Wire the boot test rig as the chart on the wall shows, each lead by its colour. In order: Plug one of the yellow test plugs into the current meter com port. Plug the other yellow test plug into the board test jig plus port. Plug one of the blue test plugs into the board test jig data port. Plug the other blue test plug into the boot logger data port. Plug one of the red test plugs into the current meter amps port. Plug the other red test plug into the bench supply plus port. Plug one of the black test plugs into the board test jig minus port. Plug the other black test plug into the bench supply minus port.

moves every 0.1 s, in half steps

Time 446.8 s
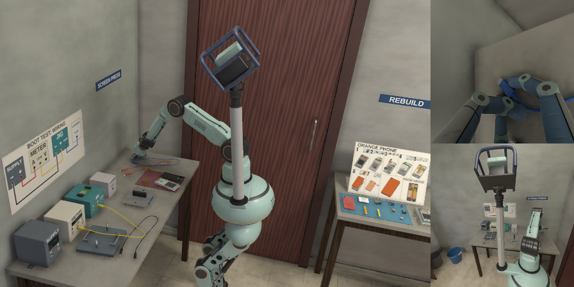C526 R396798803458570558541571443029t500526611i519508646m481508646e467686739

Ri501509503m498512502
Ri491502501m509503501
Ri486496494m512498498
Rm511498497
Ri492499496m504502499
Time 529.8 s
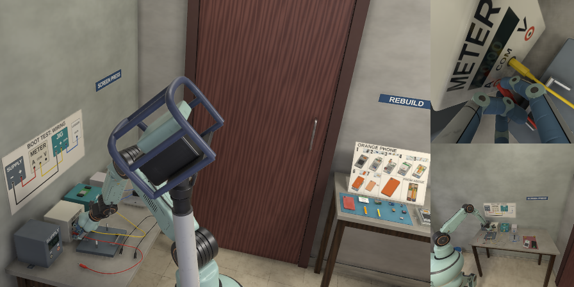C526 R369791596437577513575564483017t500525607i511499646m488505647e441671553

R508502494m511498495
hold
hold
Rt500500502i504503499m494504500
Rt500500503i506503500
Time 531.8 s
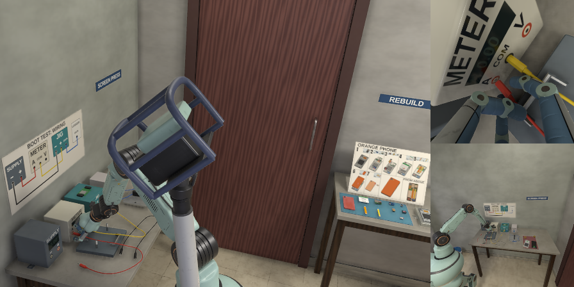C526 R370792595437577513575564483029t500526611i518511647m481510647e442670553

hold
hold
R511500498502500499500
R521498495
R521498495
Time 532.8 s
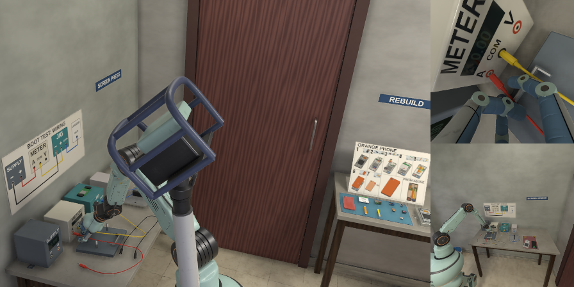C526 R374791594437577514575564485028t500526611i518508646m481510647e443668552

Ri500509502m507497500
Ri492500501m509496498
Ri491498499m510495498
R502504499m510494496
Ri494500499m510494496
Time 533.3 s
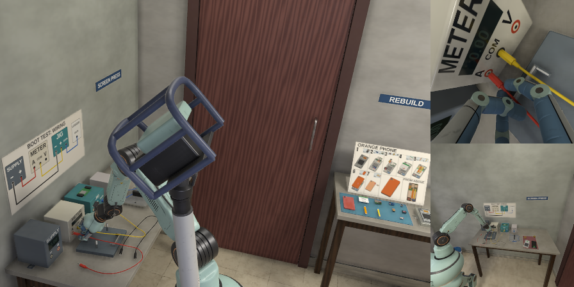C526 R375791594438577513575564484016t500525611i511506646m492504645e443668552

Ri496500499m510494495
Ri494500499m510495495
Ri493500499m511495494
Rt500500497i492499498m512495493
Ri492499498m513495492
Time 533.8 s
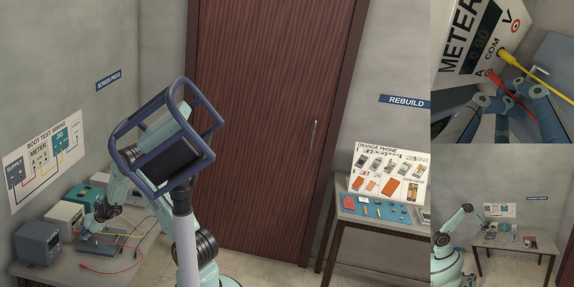C526 R375791594438577513575564484012t500526610i512505647m497501643e443668552

Rm513496491
Rt500500499m513496491
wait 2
R496502501
R492502503
R488502503t500500502m502499499
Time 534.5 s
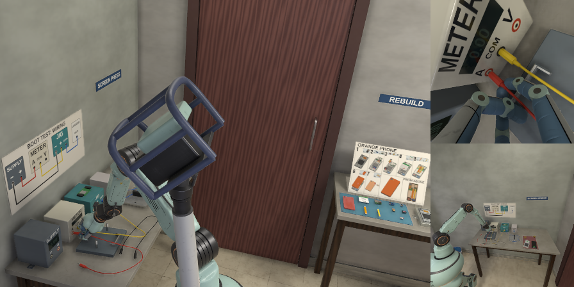C526 R375791594438577514576564484011t500526608i512505648m498501642e443668552

R486502505m503498499
R482502505t500500499m504497498
R482504505m507495496
R479504505m508491494
R476504507t500499499m507489494
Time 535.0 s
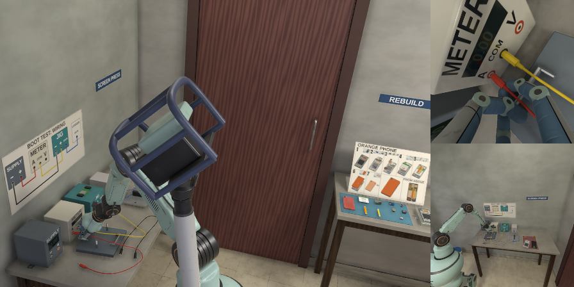C526 R373791594438578514576563484014t500526607i511509648m497505643e443669552

R474504508
R470504509
R466506511
R466504511
R469500511t500501502i493494497m504489497
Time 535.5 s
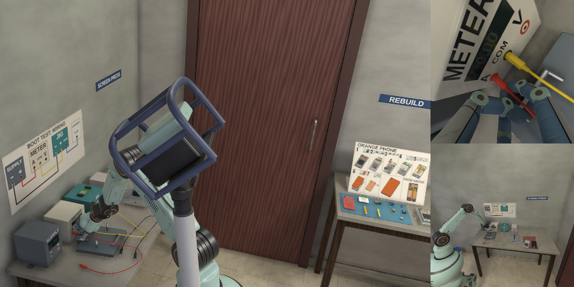C526 R371791594439578513576563484017t500525607i510513648m497508642e442670552

R467500513m502486498
R476502511t500500499i493492497m504487496
R490496507i493496498m507491496
R495496506i492496498m509493495
R498498504i492496497m512495493
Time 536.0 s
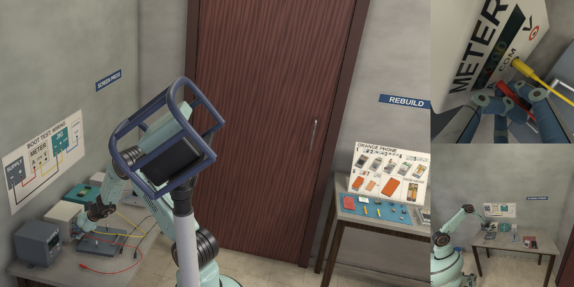C526 R367792595438577513576564484016t500525606i509512649m492500645e440671552

R502498503i492497497m514497492
R507498503t500500501m516500492
R511498502i492497497m517502491
R513498501t500500502
R513498501t500500502i491498497m517502491
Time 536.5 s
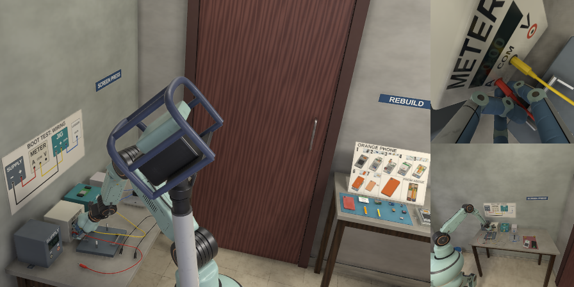C526 R368792595437577513575564485014t500525607i508512650m494500644e441671552

hold
R508496504500502500500
hold
Rt500500497i496499498m500501500
Rt500500498i507503500m494504500
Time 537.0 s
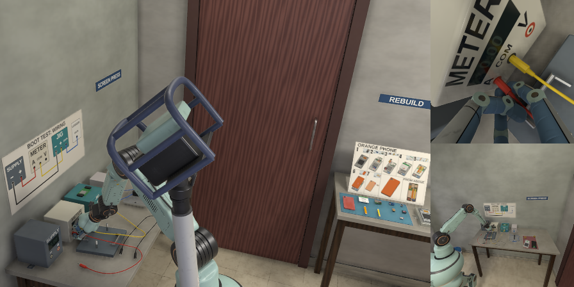C526 R369792595437577513575564484015t500525608i507513650m494500644e441670552

hold
Ri507501500m495505500
Rt500500501i503501500m495506499
Rt500500502i499500501m494505500
Ri500498499m494505502
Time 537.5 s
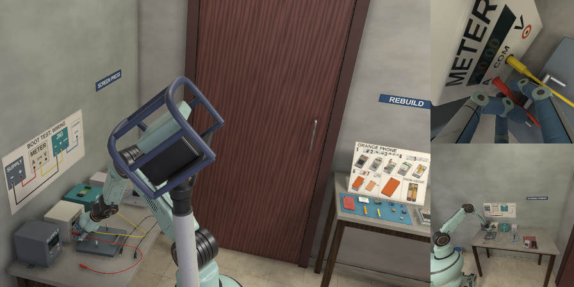C526 R370791595437577513575564484025t500525608i514515650m485507643e442670552

Rt500500502i503497498
Rt500500502i506498499m498502502
Rt500500502i505499498m500501501
Ri502499498
hold
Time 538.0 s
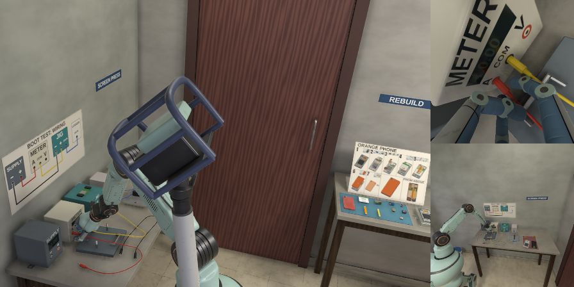C526 R370791595437577513575564484029t500525611i518512648m481510646e442670552

Ri500499499
hold
R507492500
R520478501
R538458491
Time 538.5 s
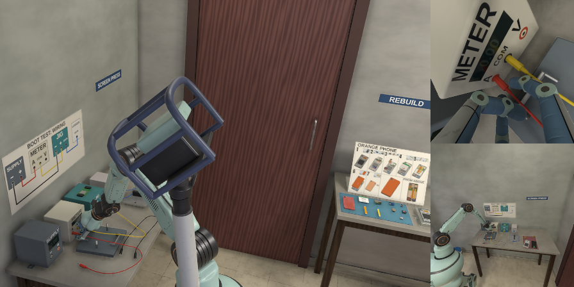C526 R373788595437577514575564484029t500525611i518511647m482510646e443668552

R554440473
R565442446499498498500
R571458420
R570474404499496498500
R569488395499496496500
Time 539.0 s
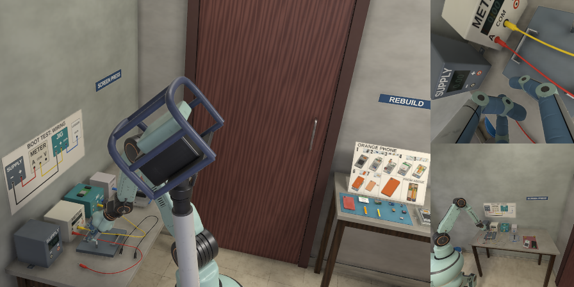C526 R391776576438577513576564485029t500525611i518511647m482510646e454650541

R567498393499496496500
R564508398498494497500
R543526417
R516548445
R495556472499498498500
